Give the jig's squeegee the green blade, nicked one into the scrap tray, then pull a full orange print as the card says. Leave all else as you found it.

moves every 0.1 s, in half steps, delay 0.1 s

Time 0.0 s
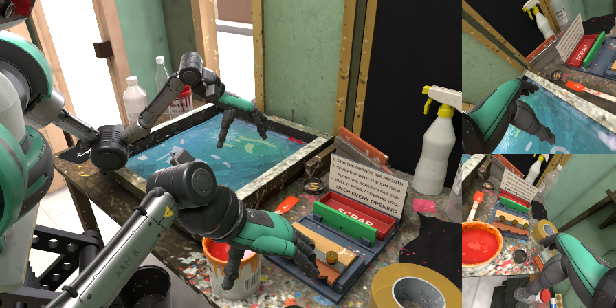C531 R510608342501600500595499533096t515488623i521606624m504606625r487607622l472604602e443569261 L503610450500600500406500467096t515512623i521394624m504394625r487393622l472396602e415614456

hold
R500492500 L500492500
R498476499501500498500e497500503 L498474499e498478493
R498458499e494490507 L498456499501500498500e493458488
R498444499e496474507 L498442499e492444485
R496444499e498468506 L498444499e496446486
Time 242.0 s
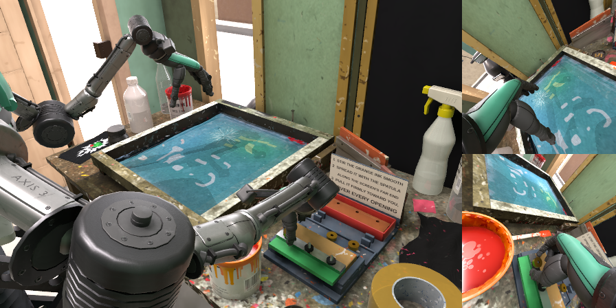C531 R525632386500600501497499600018t515524624i515570626m506543574r490540566l478539560e479557301 L470592481499600500420500441096t515512623i521394624m504394625r487393622l472396602e383594455

Rt500505500i500494500
Rt500504500i500496500
Rt500504499i500495499m500500499
Rt500509497i501490496m500500497r500500498l501501498
Ri501491497r500500497
Rt500509498i501491498m500500497l501500497
R500498500500516500500m500500497r500500497l500500498
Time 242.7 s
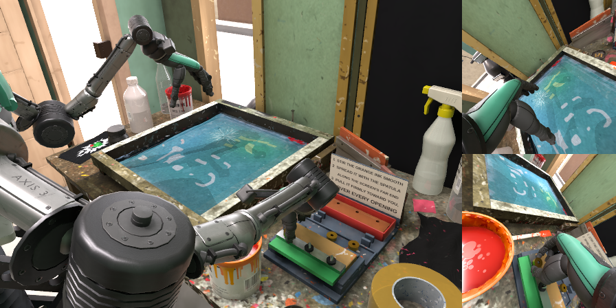C531 R525632386500600500497500600008t515530624i515563625m506543572r490540564l479540558e479557301 L470592481499600500420499441096t515512623i521394624m504394625r487393622l472396602e383594455

R500500500498542499500t501509498m500500497r500500497l500500498
R501500498498562501500m500500497r500500497l500500498
R500500500498568501500
R500500500498570499500i502490497m500500497r500501497l501501498
R500500500500570500500t502510497i502489496m500500497l501501498
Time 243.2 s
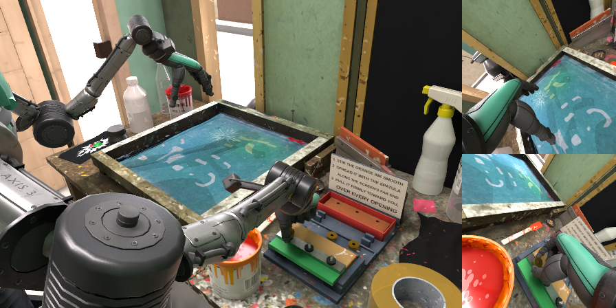C531 R525632387499600500534501594007t515531624i515563626m507544568r490540560l479540555e477554297 L470592481500600500420500441096t515512623i521394624m504394625r487393622l472396602e383594455

R502500501500570500500i502488496m500500497r500501497l500501498
R502500499498578499500t502512496i502486495m500501497l500501498
R502500501498592499500t502514496i502484495r500501498
R504500501498604499500t502515495l500501499
R504498499498614499500r499502499
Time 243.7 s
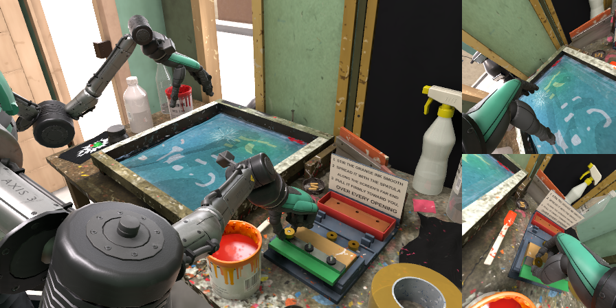C531 R525632387499600500586501551007t515532624i516563625m507545563r490541557l479541552e477558298 L470592481499600500420499441096t515512623i521394624m504394625r487393622l472396602e383594455

R504498499498620499500e515550582
R504500499498622501500
R504498501498622501500
R502498501498622501500t505517495e503540609
R500498500498606501500
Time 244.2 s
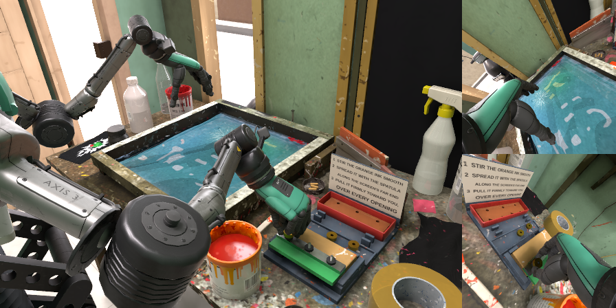C531 R526632387500600501587501450008t512530624i516561625m507545563r490543556l478542551e479571318 L470592481499600500420500441096t515512623i521394624m504394625r487393622l472396602e383594455

R500498500498562501500
R498500499498522501500t508515496i501489496
Rt509517495i501487495
Rt510517495
R500498500t507513497i502490497
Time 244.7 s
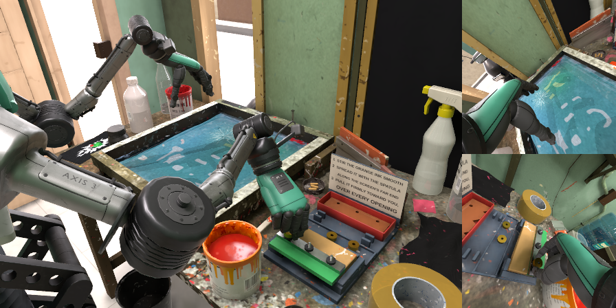C531 R526632387500600500553500415007t512531624i516561625m507545563r490543556l478542551e479574331 L470592481499600500420500441096t515512623i521394624m504394625r487393622l472396602e383594455

R500498500500504500500t502504499i501496499
R500498500500498500500t499500500i500501500
R500498500502458501500t499499500
R500498500502412499500t500498500i500502500
R497500497502386499500t500498500i500502500e503462397
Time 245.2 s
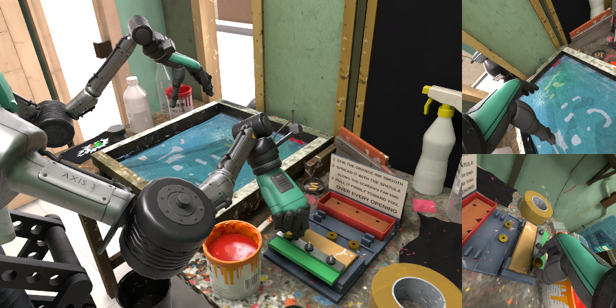C531 R526631387500600500561500421010t511529624i516563625m507545563r490543556l478542551e479574329 L470592481499600500420499441096t515512623i521394624m504394625r487393622l472396602e383594455

R495500496501388498500t501496500i500505500m500500502r500499501l500499501
R496500499500428500500t502496500m500499506r500499502l500500503
R498500501502472501500t503497500i499504500r500498506l500499504
R499500502502494501500m500500506r500499504l501497504
R500498500m500500506r501498504l501498505
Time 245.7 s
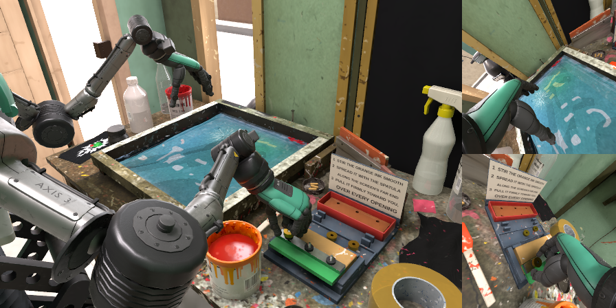C531 R526631387500600500598500482017t513524624i515569625m507544568r490541559l478541554e479567311 L470592480500600500420500441096t515512623i521394624m504394625r487393622l472396602e383594455

Rt501500500m500500502r500498503
Rm499500502r500499503
Rm499500502l500500502
Rt500504500i500496500r500501503
Rr500501502
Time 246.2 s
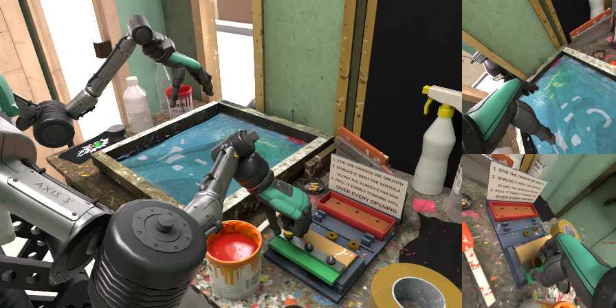C531 R526631387500600500598500482018t515524624i515570625m506543573r490539564l478539559e479567310 L470592481499600500420500441096t515512623i521394624m504394625r487393622l472396602e383594455

Rt500504500i500496500
Rt500503500i500496500
Rt500503500i500496500
Rt500503500i500496500
Ri500497499l501500499
